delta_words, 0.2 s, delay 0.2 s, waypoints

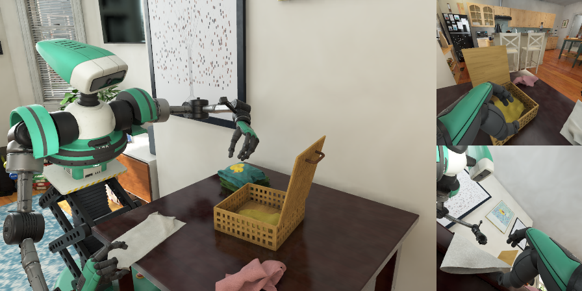R -282 593 799, 80 4 60, 2 -100 4, 66, tips 15 6 125, 24 87 125, 6 87 125, -10 40 66, -21 39 60. L 52 411 1117, -41 78 -47, -62 14 78, 40, tips 15 -19 124, 24 -74 125, 6 -74 125, -10 -40 66, -21 -39 60. Camera 1352, -1 32 95, 100 3 0

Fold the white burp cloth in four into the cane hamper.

R up 1 tipnear 1 ccw 1 tipleft 1 close 11t500506500i500494500m500494500r500500500l501500499 L right 0 tipaway 0 close 1t500500500i500500500m500500500r500499500l500500500
